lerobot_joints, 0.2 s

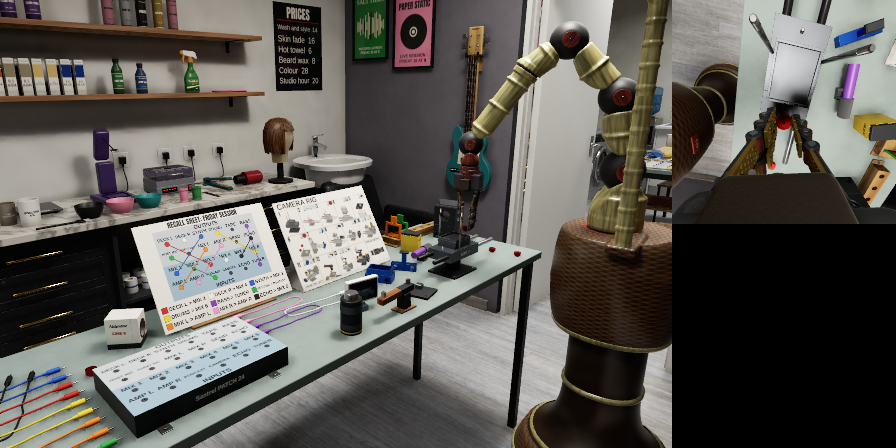R joints -21 9 23 113 1 34 -78, 464 171 160, 0 1 -100, 99 15 0, 23. Torso joints 238. Base. Camera -265 1743 629, 62 -74 -27, -77 -64 -1
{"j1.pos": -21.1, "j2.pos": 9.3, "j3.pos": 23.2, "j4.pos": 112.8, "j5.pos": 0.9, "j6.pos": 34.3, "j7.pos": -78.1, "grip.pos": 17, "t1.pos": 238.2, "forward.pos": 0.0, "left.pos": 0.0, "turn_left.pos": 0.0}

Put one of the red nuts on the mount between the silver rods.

{"j1.pos": -21.3, "j2.pos": 9.9, "j3.pos": 23.4, "j4.pos": 112.6, "j5.pos": 0.7, "j6.pos": 33.9, "j7.pos": -77.5, "grip.pos": 9, "t1.pos": 238.2, "forward.pos": 0.0, "left.pos": 0.0, "turn_left.pos": 0.0}
